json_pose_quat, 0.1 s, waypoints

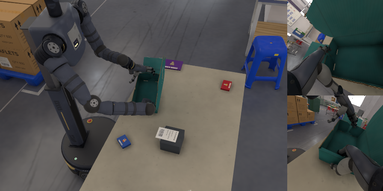R 482 -119 21, -32 16 -93, 6 99 15, 4, tips 19 38 123, 21 57 124, 4 58 123, -12 58 120, -27 57 109. L 463 75 101, 2 2 -100, -87 -49 -3, 96, tips 15 36 106, 23 -130 106, 3 -133 105, -13 -131 104, -30 -124 85. Base. Camera 734 -1204 1264, -15 69 -71, 99 14 -7
{"right": {"position": [0.482, -0.119, 0.021], "rotation": [0.165, -0.018, -0.983, -0.079], "gripper": 0.004, "thumb": [0.019, 0.038, 0.123], "index": [0.021, 0.057, 0.124], "middle": [0.004, 0.058, 0.123], "ring": [-0.012, 0.058, 0.120], "little": [-0.027, 0.057, 0.109]}, "left": {"position": [0.463, 0.075, 0.101], "rotation": [0.013, -0.863, 0.505, -0.007], "gripper": 0.096, "thumb": [0.015, 0.036, 0.106], "index": [0.023, -0.130, 0.106], "middle": [0.003, -0.133, 0.105], "ring": [-0.013, -0.131, 0.104], "little": [-0.030, -0.124, 0.085]}, "base": [0.000, 0.000, 0.000]}

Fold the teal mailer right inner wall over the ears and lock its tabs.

{"right": {"position": [0.479, -0.119, 0.005], "rotation": [0.177, -0.024, -0.981, -0.068], "gripper": 0.000, "thumb": [0.018, 0.057, 0.115], "index": [0.021, 0.049, 0.121], "middle": [0.004, 0.055, 0.122], "ring": [-0.012, 0.059, 0.121], "little": [-0.027, 0.058, 0.109]}, "left": {"position": [0.466, 0.075, 0.100], "rotation": [0.015, -0.867, 0.499, -0.009], "thumb": [0.016, 0.036, 0.106], "index": [0.015, -0.136, 0.101], "middle": [0.007, -0.124, 0.109], "little": [-0.031, -0.125, 0.083]}}
